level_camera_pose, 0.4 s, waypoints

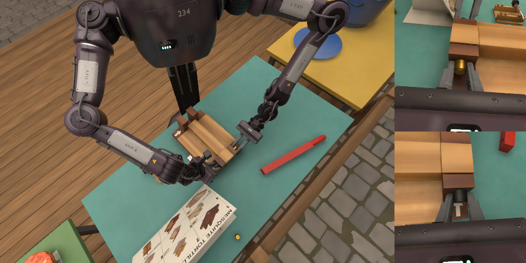R 17 800 176, 54 79 27, 66 -20 -72, 25. L 113 804 263, -62 53 -58, -68 -1 73, 20. Base. Camera 880, -7 91 40, 100 8 0
R504700294554579527566480428025 L528701316438553442432499573020 B500500500

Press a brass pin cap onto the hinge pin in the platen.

R504700294555578529566480428000 L528701316437551441432500573000
